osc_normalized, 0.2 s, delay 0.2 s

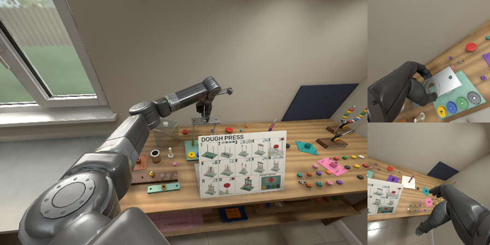R 588 -177 497, 0 0 -100, 96 26 0, 96, tips 15 -12 123, 21 106 124, 4 106 125, -13 107 122, -28 104 102. L 604 343 233, -11 -14 -98, -67 -72 18, 43, tips 15 -16 124, 24 -74 125, 7 -75 125, -10 -43 56, -22 -42 51. Base. Head 40 36. Camera 65 57 643, 61 52 -60, 64 -77 -1

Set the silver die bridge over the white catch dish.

[0.000, 0.000, 0.000, 0.000, 0.000, 0.000, -1.00, 0.000, 0.000, 0.000, 0.000, 0.000, 0.000, 0.000, 0.000, 0.000, 0.000, 0.000, 0.000, 0.000, 0.000, 0.000, 0.003, -0.001, -0.026, 0.000, 0.000, 0.000, 0.41, 0.000, 0.000, 0.000, 0.000, 0.000, 0.000, 0.000, 0.000, 0.000, 0.000, 0.000, 0.000, 0.000, 0.000, 0.000, 0.000, 0.000, 0.000, 0.000, 0.000]
